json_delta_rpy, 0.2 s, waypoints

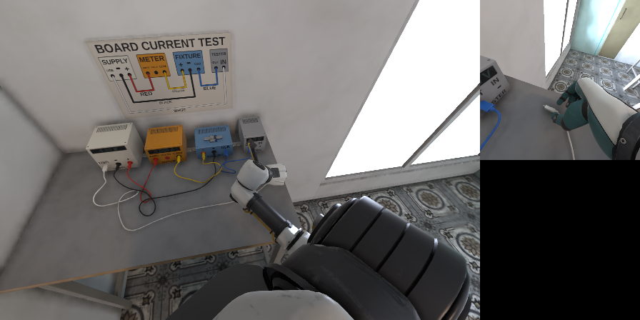R 354 -466 33, 42 -23 -88, -48 -88 0, 9, tips 15 29 124, 15 64 125, 6 44 74, -10 40 66, -21 39 59. Base. Head -40 49. Camera 51 -55 685, 50 -42 -75, -64 -77 0

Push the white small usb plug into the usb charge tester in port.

{"arm": {"position": {"x": 5.7, "y": -1.9, "z": -1.1}, "rotation": {"roll": -0.7, "pitch": -1.4, "yaw": -1.5}, "thumb": {"thumb_x": 0.0, "thumb_y": -0.5, "thumb_z": 0.1}, "index": {"index_x": -0.3, "index_y": 0.9, "index_z": 0.1}, "middle": {"middle_x": 0.3, "middle_y": -0.1, "middle_z": -0.1}, "ring": {"ring_x": -0.1, "ring_y": 0.5, "ring_z": 0.0}, "little": {"little_x": 0.3, "little_y": 0.0, "little_z": 0.0}}}
